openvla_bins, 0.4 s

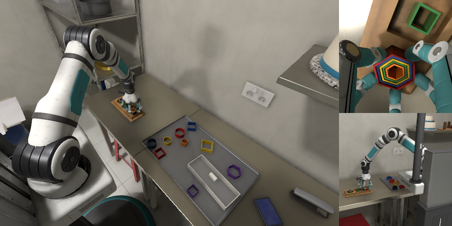R -246 -24 1107, -3 72 69, 97 -13 19, 53, tips 0 -33 146, 32 -10 146, 20 28 146, -21 28 146, -32 -11 146. Base. Camera 1595, 3 -72 -69

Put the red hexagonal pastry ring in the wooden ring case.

128 129 129 128 128 128 61 128 128 128 129 128 129 128 128 128 129 129 128 128 128 128 128 128 128
